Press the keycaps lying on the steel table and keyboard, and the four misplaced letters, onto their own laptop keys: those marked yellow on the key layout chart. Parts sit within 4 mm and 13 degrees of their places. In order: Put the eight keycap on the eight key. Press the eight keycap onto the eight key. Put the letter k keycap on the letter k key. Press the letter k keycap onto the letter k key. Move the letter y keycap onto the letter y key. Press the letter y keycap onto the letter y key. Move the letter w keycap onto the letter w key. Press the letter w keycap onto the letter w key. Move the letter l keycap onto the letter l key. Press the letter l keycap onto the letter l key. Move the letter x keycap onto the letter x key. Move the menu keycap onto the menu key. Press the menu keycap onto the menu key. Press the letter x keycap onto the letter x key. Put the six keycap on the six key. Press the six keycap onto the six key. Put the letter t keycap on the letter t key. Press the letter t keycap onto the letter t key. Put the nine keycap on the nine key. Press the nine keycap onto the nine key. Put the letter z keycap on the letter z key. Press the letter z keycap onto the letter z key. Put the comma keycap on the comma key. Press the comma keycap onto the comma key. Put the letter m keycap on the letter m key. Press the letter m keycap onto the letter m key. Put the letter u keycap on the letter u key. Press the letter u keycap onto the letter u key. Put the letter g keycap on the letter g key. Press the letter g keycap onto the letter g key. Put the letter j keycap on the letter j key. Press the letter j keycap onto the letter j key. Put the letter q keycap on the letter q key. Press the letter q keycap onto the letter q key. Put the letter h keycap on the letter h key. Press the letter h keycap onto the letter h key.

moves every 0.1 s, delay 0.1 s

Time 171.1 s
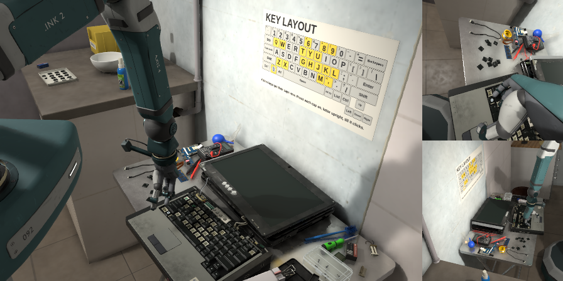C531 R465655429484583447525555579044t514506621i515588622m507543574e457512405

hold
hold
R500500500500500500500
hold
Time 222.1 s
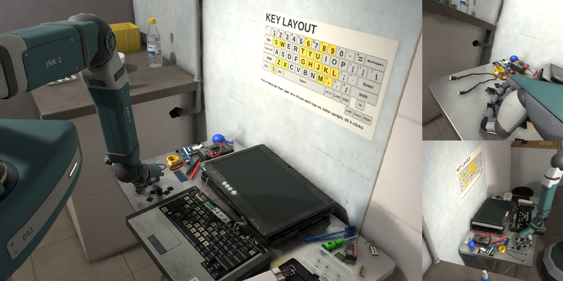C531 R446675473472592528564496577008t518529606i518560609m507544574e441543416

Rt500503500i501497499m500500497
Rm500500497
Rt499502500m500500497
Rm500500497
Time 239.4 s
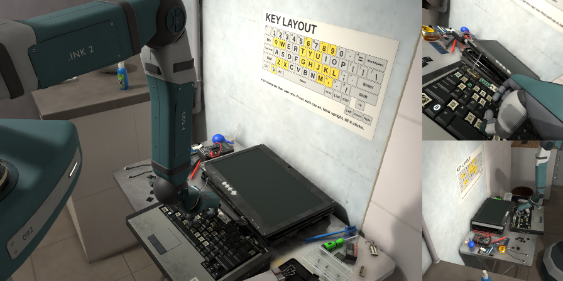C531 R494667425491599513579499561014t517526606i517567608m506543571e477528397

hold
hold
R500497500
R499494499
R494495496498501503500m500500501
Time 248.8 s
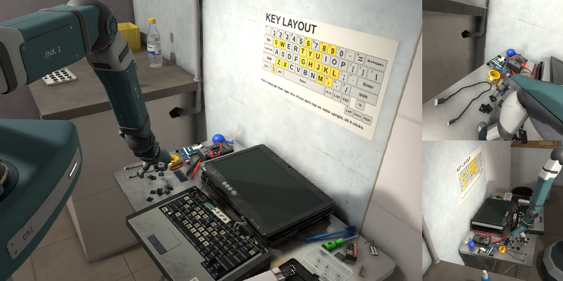C531 R451667482462591519573517566042t515507618i515586618m506543574e443535416

R499506506503504503500
R500507502
R500504500
hold
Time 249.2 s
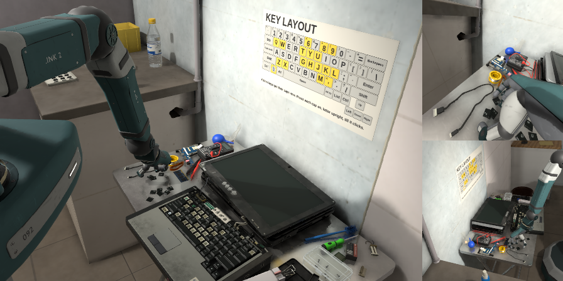C531 R450670485460589524576518563042t515507618i515586618m506543574e442539416

hold
R500500496500500500500
R500500492
R500500491
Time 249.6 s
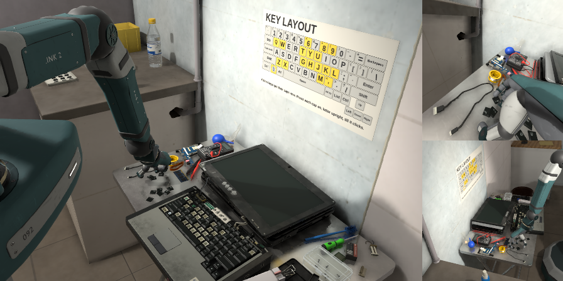C531 R450670484460589524576517563042t515507618i515586618m506543574e442539416

R500500491500501500500
R500499491
R500500491
R500500491
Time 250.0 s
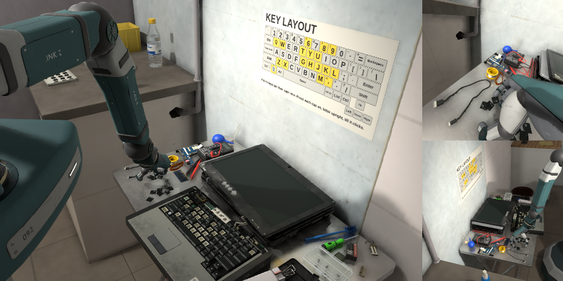C531 R450670480460589524577517562042t515507618i515586618m506543574e443538416

R500500491
R500500491
R500499491
R500493496
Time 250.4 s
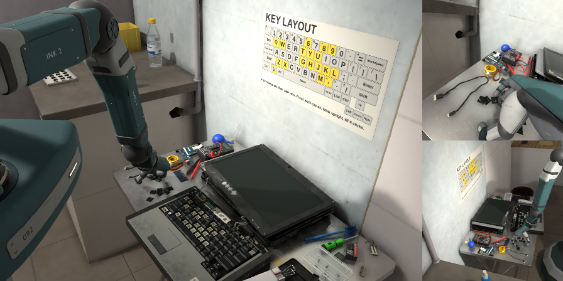C531 R450670476461589524577517562042t515507618i515586618m506543574e443537416

R500488500
R500491501
hold
hold
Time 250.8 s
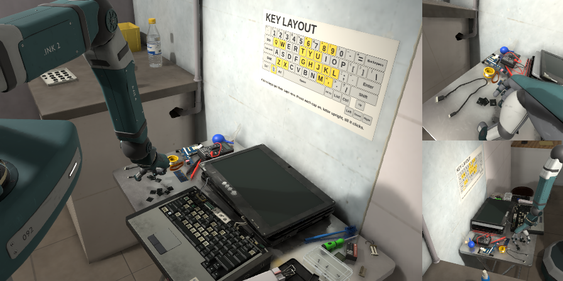C531 R450667475461589524577517562042t515507618i515586618m506543574e443533416

hold
R506500502499492493500t501509492i501488489
R513500503498483486500t501513489
R515500504497480484500i501490491
R515500504497479483500t501508495i501492498
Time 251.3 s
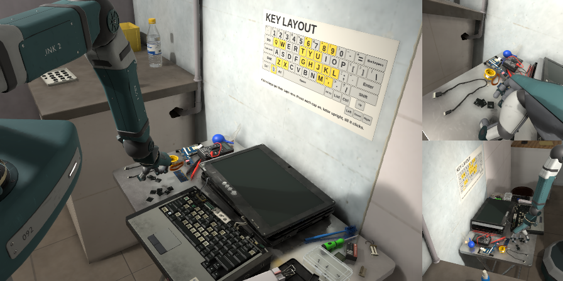C531 R453667476467593518570511571030t516515612i516576610m506543574e445533415

R515500503497479483500i501495499
R515500503497481484500i501495500
R509500502499489490500
R503500501500496497500
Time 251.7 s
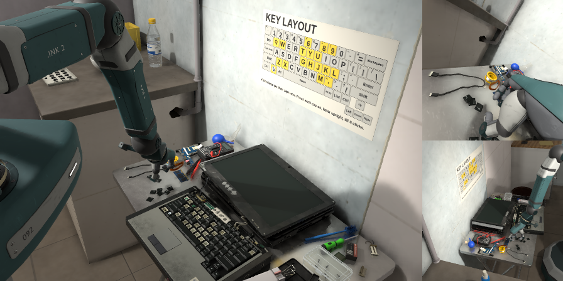C531 R460667477488599506546500589019t517523607i517569608m506543574e447534415

Rt500503500
Rt500500499i500498499m500500499
Rt500502500i499500500m500501500
Rt500500499i500498499m500500499
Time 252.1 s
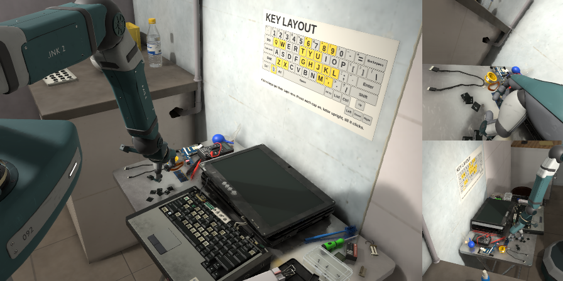C531 R461667477491599506543499590016t517524606i517567607m506543574e447534415

Rt500502500i500501500m500500501
hold
R499501500
R493506502500499500500
R488512504500498500500
R487515504500498500500
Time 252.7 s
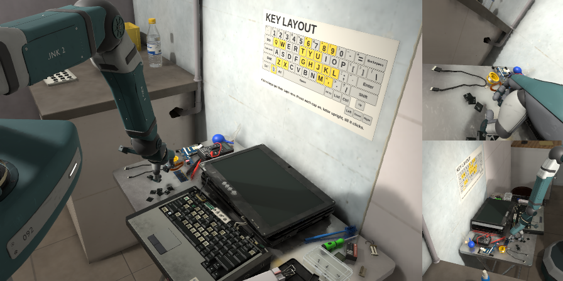C531 R459669478490599506542499591014t517526606i517568607m506543575e447535415

R490513504500498500500
R494511502
R497508500
R499504500
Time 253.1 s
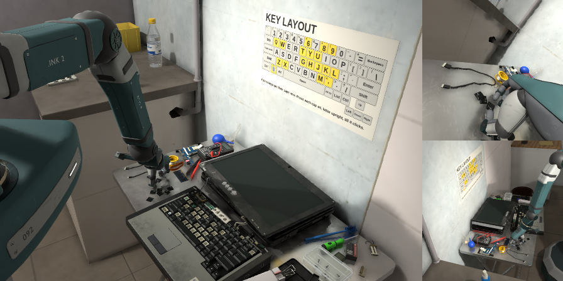C531 R456675479490599505540499592014t517526606i517568607m506543575e444542416

hold
hold
Rt501504500i500495500
hold
hold
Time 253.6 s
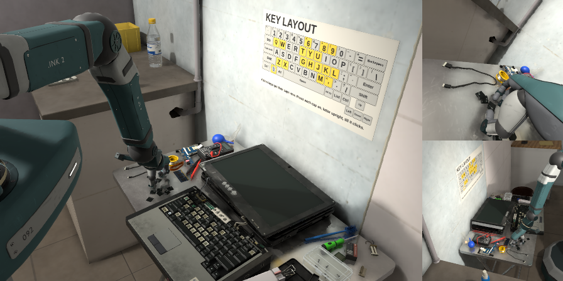C531 R456675479490599505540499592012t517528606i517566607m506543575e444542416

Rt501503500i501495500
hold
Rt500498501i501495501
Rt499496501i500495501
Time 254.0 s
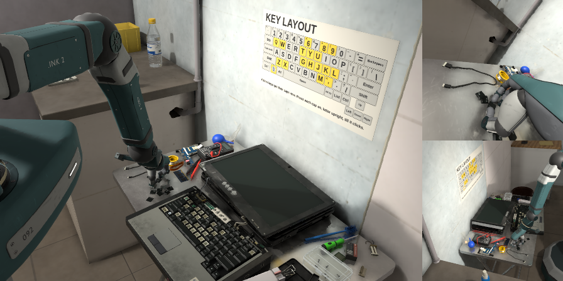C531 R456675479490599505540499592006t518531606i518561608m506543575e444542416

Rt500499500i500499499m500500499
Rt500501500m500500497
Rt500504499i500499499
Rt500503500m500500497
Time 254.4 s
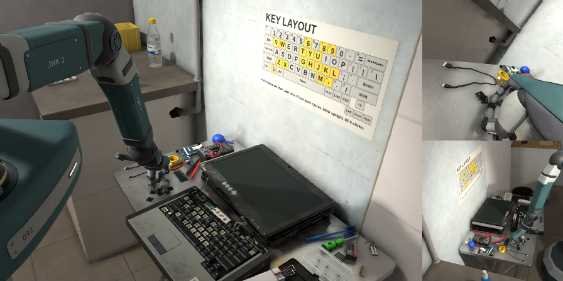C531 R456675479490599505540499592007t518530606i518559607m506543573e444542416

Rm500500497
R501499500m500500497
R501496500
R500489500m500500498
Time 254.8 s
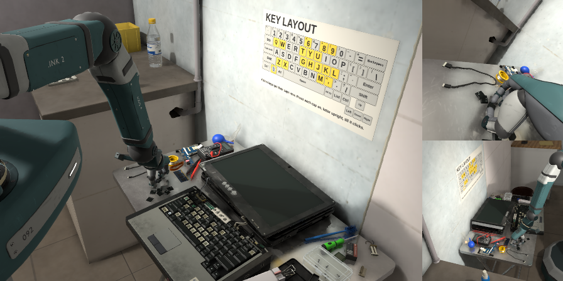C531 R456675479490599505540499592006t518531607i518560608m506543569e444542416

R500480500
R500481500
R500490500
hold
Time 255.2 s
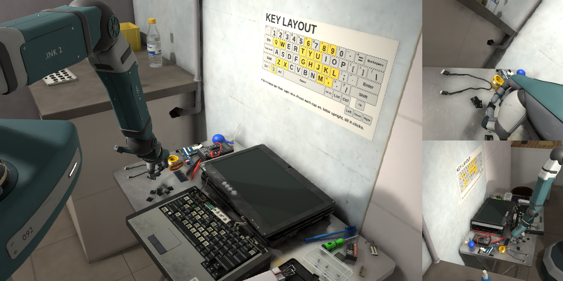C531 R456668479490599506540499592006t518531607i518560608m506543568e444536416

hold
R500499500
R500497500
hold
hold
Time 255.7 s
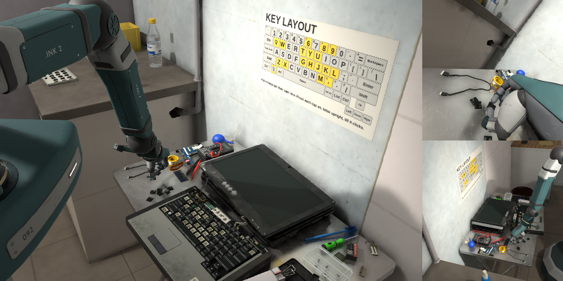C531 R456667479490599505540499592006t518531607i518560608m506543568e444535416

hold
R501489492498506504500
R501479485496511509500
R501482482495513510500
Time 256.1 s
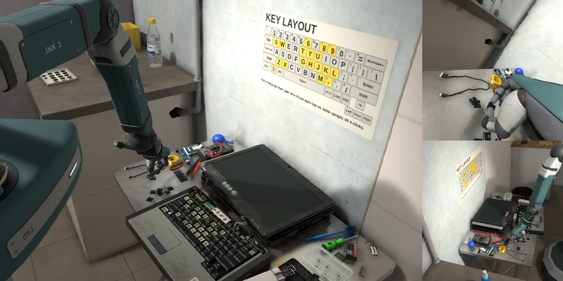C531 R456664477486599504545503589006t518531607i518560608m506543568e444532415

R501491481494514510500
R502497482494514510500
R502498482494514509500
R501499481494514509500
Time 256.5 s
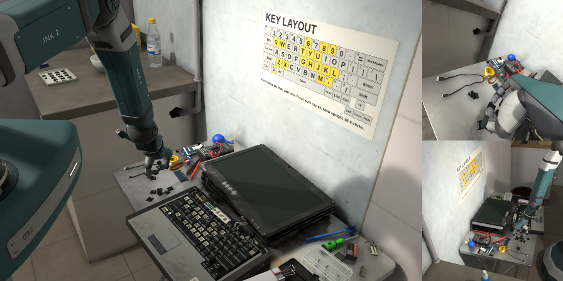C531 R456660469472596501561517577006t518531607i518560608m506543568e446524414

R501500482494514508500
R502501482494514508500
R502500482494515508500
R502499482494515507500
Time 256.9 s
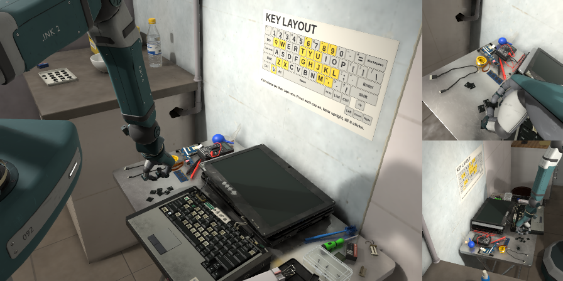C531 R456660461460592500574532560006t518531607i518560608m506543568e448521412

R501500482494515507500
R501500482494515507500
R501500481494515506500
R502500482494515506500
